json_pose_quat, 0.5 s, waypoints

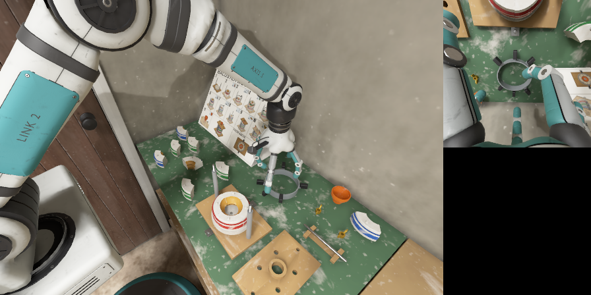R 644 -130 141, 1 0 -100, 89 45 1, 158, tips 0 -118 128, 27 -9 147, 69 95 129, -44 61 147, -71 -23 147. Base. Camera 207 -376 645, 50 56 -66, 71 -70 -6
{"arm": {"position": [0.644, -0.130, 0.141], "rotation": [0.003, 0.524, 0.852, 0.001], "gripper": 0.158, "thumb": [0.000, -0.118, 0.128], "index": [0.027, -0.009, 0.147], "middle": [0.069, 0.095, 0.129], "ring": [-0.044, 0.061, 0.147], "little": [-0.071, -0.023, 0.147]}, "base": [0.000, 0.000, 0.000]}

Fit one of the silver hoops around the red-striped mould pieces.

{"arm": {"position": [0.694, -0.146, 0.061], "rotation": [0.001, 0.719, 0.695, -0.002], "middle": [0.069, 0.095, 0.130], "ring": [-0.045, 0.061, 0.147], "little": [-0.072, -0.024, 0.147]}}
